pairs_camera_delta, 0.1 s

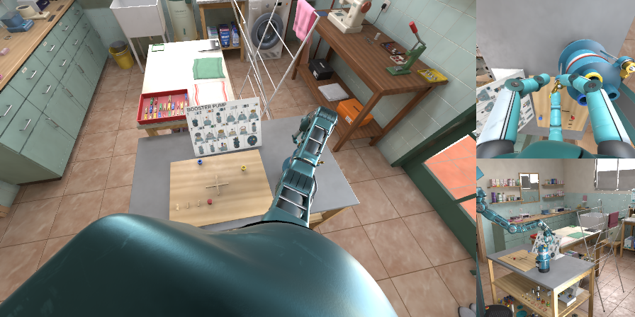R 296 -83 830, -3 47 88, -31 83 -45, 25, tips 0 -20 153, 15 8 153, -22 13 153. Base. Head 34 57. Camera 934, 0 -54 -84

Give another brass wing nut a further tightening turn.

position x=-3 y=-1 z=+1 rotation rx=+0.0 ry=+0.1 rz=+0.5 grip=-15 thumb thumb_x=+0 thumb_y=-1 thumb_z=+0 index index_x=+6 index_y=+3 index_z=+1 middle middle_x=+15 middle_y=-9 middle_z=-7 | base forward=+0 left=+0 turn_left=+0.0
